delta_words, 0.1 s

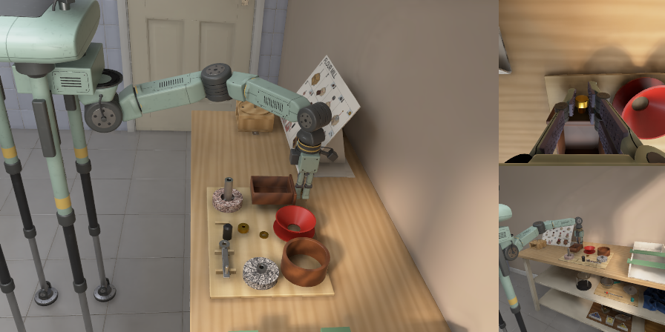R 219 801 1059, 0 100 0, 7 0 -100, 19. Base. Camera 1710, 5 57 82, 100 -8 0

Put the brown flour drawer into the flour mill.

R left 21 up 26 away 21 cw 8 close 19 B500500500
